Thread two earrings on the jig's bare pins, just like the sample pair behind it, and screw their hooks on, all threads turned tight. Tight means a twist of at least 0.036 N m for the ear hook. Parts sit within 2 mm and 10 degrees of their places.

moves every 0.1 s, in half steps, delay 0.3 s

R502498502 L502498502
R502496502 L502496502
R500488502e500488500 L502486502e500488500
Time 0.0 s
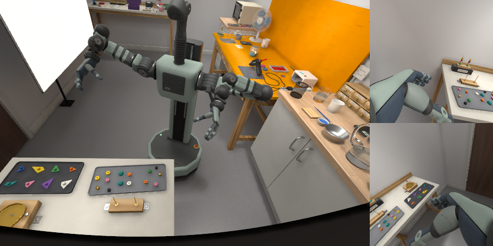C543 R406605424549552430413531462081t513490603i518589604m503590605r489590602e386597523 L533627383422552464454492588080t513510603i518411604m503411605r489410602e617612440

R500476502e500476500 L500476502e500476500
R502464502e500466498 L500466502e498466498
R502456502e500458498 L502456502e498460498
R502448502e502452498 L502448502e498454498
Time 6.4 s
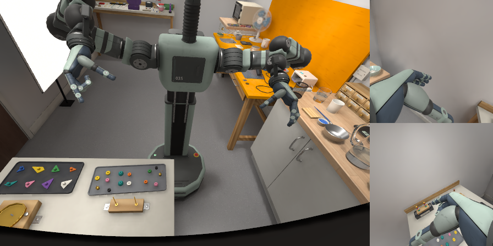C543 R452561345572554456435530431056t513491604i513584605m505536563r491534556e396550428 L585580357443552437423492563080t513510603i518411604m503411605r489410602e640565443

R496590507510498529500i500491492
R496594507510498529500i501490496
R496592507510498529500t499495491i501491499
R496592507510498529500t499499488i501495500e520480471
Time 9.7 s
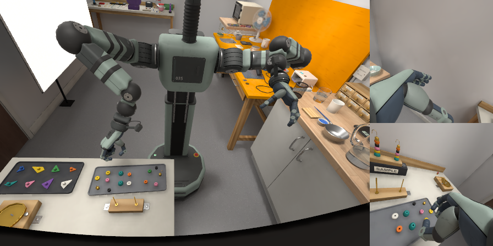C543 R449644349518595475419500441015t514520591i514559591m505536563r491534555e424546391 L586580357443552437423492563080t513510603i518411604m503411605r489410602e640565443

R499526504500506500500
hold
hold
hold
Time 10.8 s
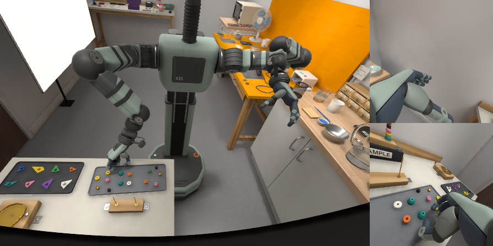C543 R450660350515595472413500451015t514520591i514559591m505536563r491534555e435561379 L586580357443552437423492563080t513510603i518411604m503411605r489410602e640565443

R500524500
R500514502498498498500
hold
R497502504500500500500
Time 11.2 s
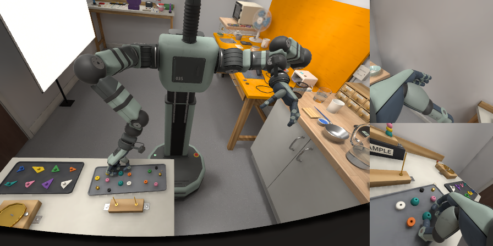C543 R450665347515595472413500451015t514520591i514559591m505536563r491534555e436565378 L586580357443552437423492563080t513510603i518411604m503411605r489410602e640565443

hold
hold
Rt500503500i500497500
Rt500505500i500495500
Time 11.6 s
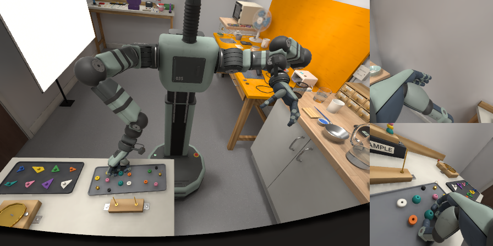C543 R450667347516595472413500451015t515520590i514559591m505536563r491534555e436566378 L586580357443552437423492563080t513510603i518411604m503411605r489410602e640565443

hold
Ri501496500
Ri501496500
Rt499499500i500499500
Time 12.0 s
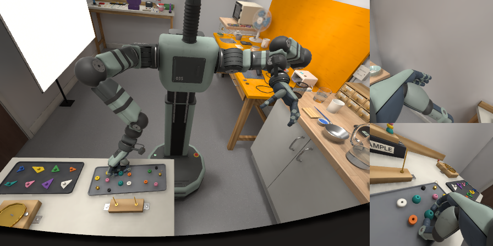C543 R450667347516595472413500451011t515523590i514556591m505536563r491534555e436566378 L586580357443552437423492563080t513510603i518411604m503411605r489410602e640565443

Rt499500499i500499499m500500499
Rt500501499i500498499m500500497r500500497
R500500502t500502499
Rt500503499i500496499m500500497
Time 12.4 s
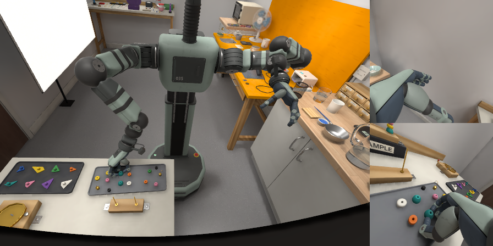C543 R450667347516595472413500451009t515524590i515553591m505536563r491534555e436566378 L586580357443552437423492563080t513510603i518411604m503411605r489410602e640565443

Rt500502500m500500497r500500498
Rt500501500i500497500r500500498
Rm500500498r500501498
R500490502
R500474500
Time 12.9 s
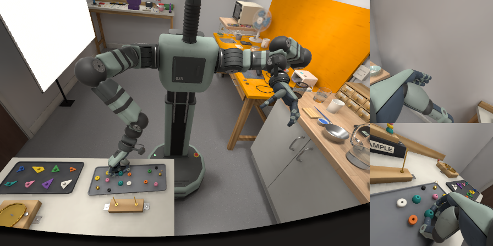C543 R450667347516595472413500451008t515524590i515553591m505537559r491534552e436566378 L586580357443552437423492563080t513510603i518411604m503411605r489410602e640565443

R502458482
R507450455
R511446429
R513446415
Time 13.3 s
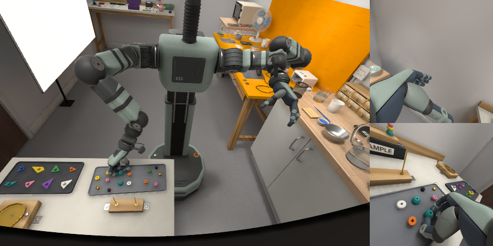C543 R450664347516595472413500451008t515524590i515553592m505537557r491535550e436564378 L586580357443552437423492563080t513510603i518411604m503411605r489410602e640565443

R516446413
R515450417e517488497
R512456431
R506468452
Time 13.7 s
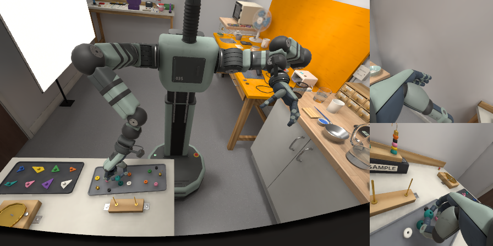C543 R452653332516595472413500451008t515524590i515553592m505537557r491535550e436556380 L586580357443552437423492563080t513510603i518411604m503411605r489410602e640565443

R502480472
R500492490
hold
hold
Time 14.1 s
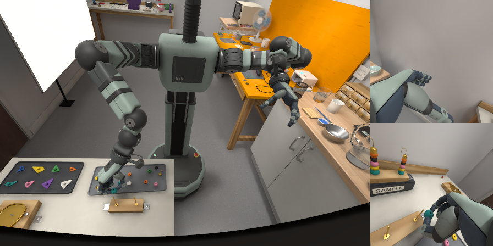C543 R455644317516595472413500451008t515524590i515553592m505537557r491535550e440554380 L586580357443552437423492563080t513510603i518411604m503411605r489410602e640565443

hold
hold
R497500504
hold
R497500504
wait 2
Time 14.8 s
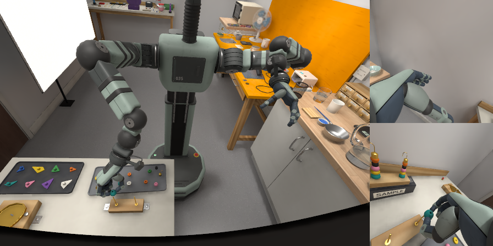C543 R455643316516595472413500451008t515524590i515553592m505537557r491535550e441554379 L586580357443552437423492563080t513510603i518411604m503411605r489410602e640565443

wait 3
R497508495
R496516489
R495518493
R498516498
R498514502
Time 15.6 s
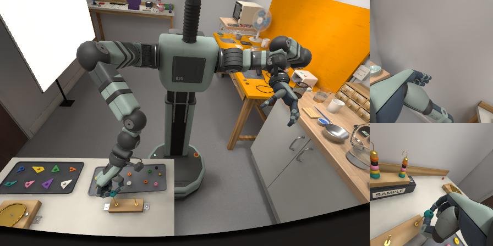C543 R455645315515595472413500451008t515524590i515553592m505537557r491535550e441555379 L586580357443552437423492563080t513510603i518411604m503411605r489410602e640565443

R498516502
R498530502
R500542502
R500550502
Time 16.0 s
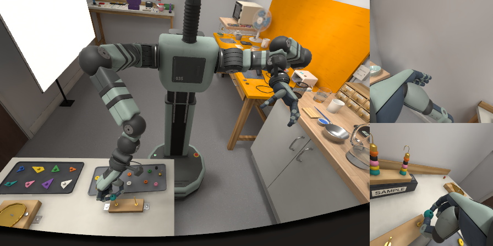C543 R455648314516595472413500451008t515524590i515553592m505537557r491535550e442557378 L586580357443552437423492563080t513510603i518411604m503411605r489410602e640565443

R498548502
R497536504
R499524504
R500512502
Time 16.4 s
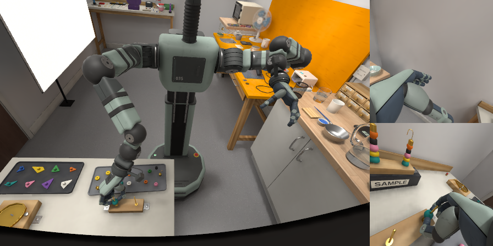C543 R455658314516595472413500451008t515524590i515553592m505537557r491535550e443563376 L586580357443552437423492563080t513510603i518411604m503411605r489410602e640565443

hold
hold
hold
Rt500501500i500499499
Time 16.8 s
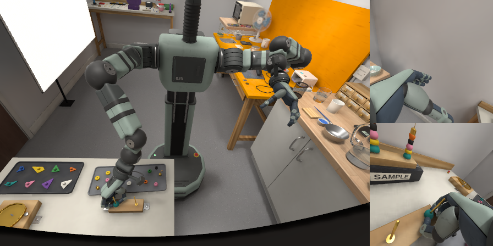C543 R455662314515595472413500451008t515524590i515552592m505537557r491535550e445567375 L586580357443552437423492563080t513510603i518411604m503411605r489410602e640565443

Rt500500501i500499500
Rt500499500i500501500
hold
Rt500498499i500502500
Rt500498500
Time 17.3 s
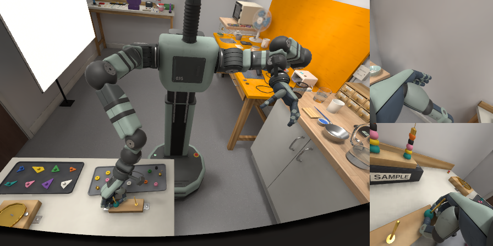C543 R455662314515595472413500451008t515524591i515553591m505537557r491535550e445567375 L586580357443552437423492563080t513510603i518411604m503411605r489410602e640565443

Rt499495501i499504500
Rt499497500i499504500m500500501r500500501
Rt499499500m500500503r500499503
Rm500500504r500499504
Rm500500504r500499504
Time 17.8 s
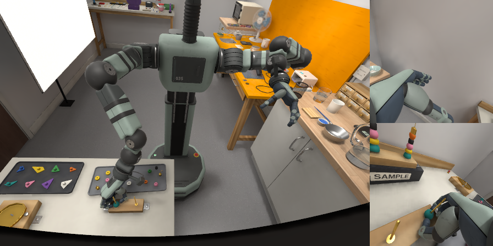C543 R455663314516595472413500451014t515520591i514556592m505537557r491535550e445567375 L586580357443552437423492563080t513510603i518411604m503411605r489410602e640565443

hold
R498488502
R498468502m500500501
R497450504
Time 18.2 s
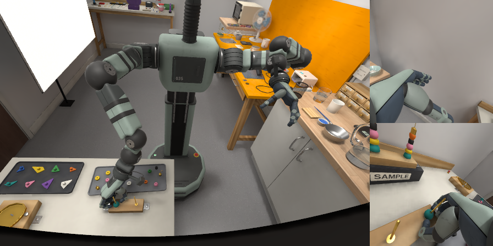C543 R455663314516595472413500451015t514520590i514558592m505536561r491534554e445567375 L586580357443552437423492563080t513510603i518411604m503411605r489410602e640565443

R499440504
R498442510
R498450520
R493480543498500498500
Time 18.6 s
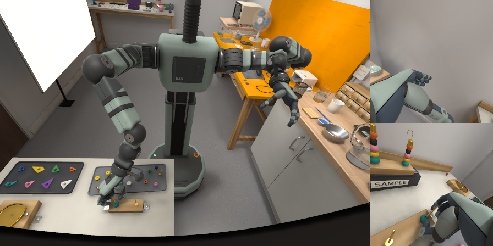C543 R455655314516595472413500451015t514520590i514558592m505536562r491534555e443563376 L586580357443552437423492563080t513510603i518411604m503411605r489410602e640565443

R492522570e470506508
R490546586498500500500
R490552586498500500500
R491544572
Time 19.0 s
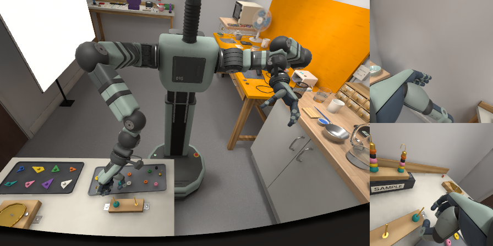C543 R454648321516594471413500451015t514520590i514558592m505536562r491534555e440555379 L586580357443552437423492563080t513510603i518411604m503411605r489410602e640565443

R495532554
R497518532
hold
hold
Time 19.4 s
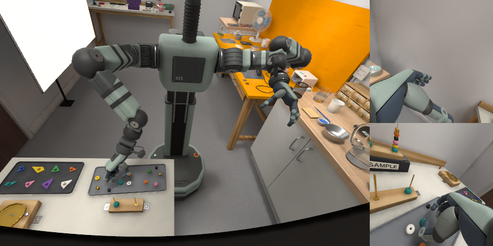C543 R453658337517594470413500451015t514520590i514558592m505536562r491534555e436560379 L586580357443552437423492563080t513510603i518411604m503411605r489410602e640565443

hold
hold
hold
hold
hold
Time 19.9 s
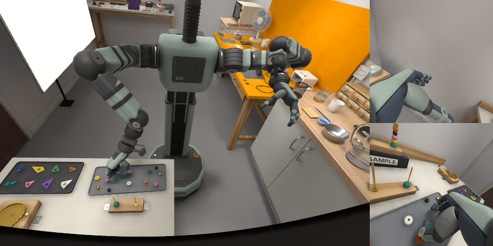C543 R453660340517594470413500451015t514520590i514558592m505536562r491534555e436561379 L586580357443552437423492563080t513510603i518411604m503411605r489410602e640565443

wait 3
R493486513
R487472524
R479460534
R475456542
R480462537
R487472526
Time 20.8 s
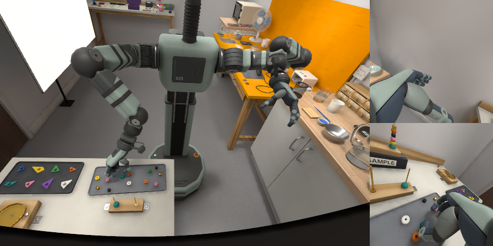C543 R451657342517594470413500451015t514520590i514558592m505536562r491534555e435559380 L586580357443552437423492563080t513510603i518411604m503411605r489410602e640565443

R491486513500500500500
hold
R500500502
hold
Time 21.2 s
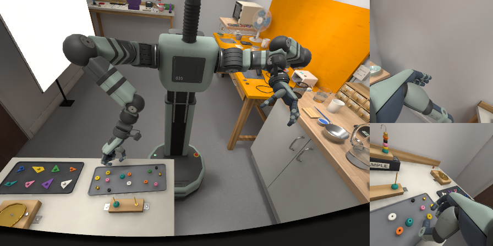C543 R447649349517594470413500451015t514520590i514558592m505536562r491534555e429552385 L585580357443552437423492563080t513510603i518411604m503411605r489410602e640565443

hold
hold
hold
hold
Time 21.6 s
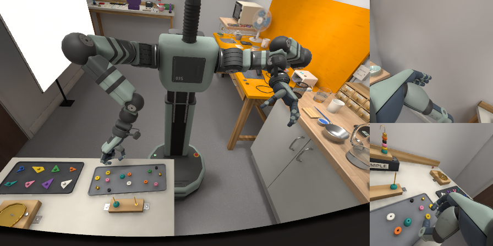C543 R447649349517594470413500451015t514520590i514558592m505536562r491534555e429552385 L586580357443552437423492563080t513510603i518411604m503411605r489410602e640565443

R504512499500486500500
R509526496500470500500
R512538492500460500500e440538522
R512540492500456500500e432540533
R510534492500460500500
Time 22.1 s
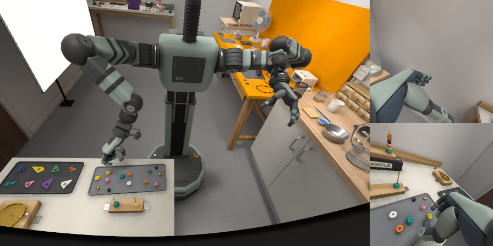C543 R448651349519594472417500444015t514520590i514558592m505536562r491534555e428553385 L586580357443552437423492563080t513510603i518411604m503411605r489410602e640565443

R509524494500470500500
R505512497500482500500
hold
hold
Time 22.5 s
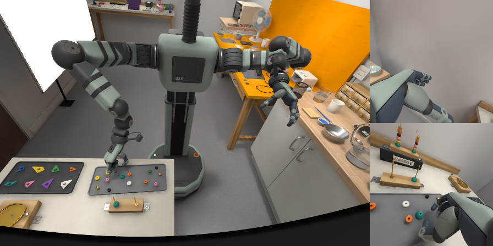C543 R451659347526594479436500423015t514520590i514558592m505536562r491534555e416560391 L585580357443552437423492563080t513510603i518411604m503411605r489410602e640565443

hold
hold
hold
hold
hold
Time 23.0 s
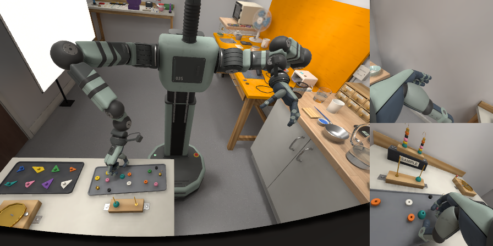C543 R451660347527594481441500420015t514520590i514558592m505536562r491534555e413561393 L585580357443552437423492563080t513510603i518411604m503411605r489410602e640565443

hold
R506508491
R510518482
R507524485
R501528494
R500522500
R498516502
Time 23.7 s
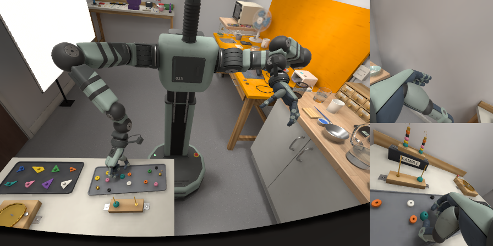C543 R452662345527594481441500420015t514520590i514558592m505536562r491534555e415563391 L585580357443552437423492563080t513510603i518411604m503411605r489410602e640565443

hold
hold
hold
Rt500502500i500499500
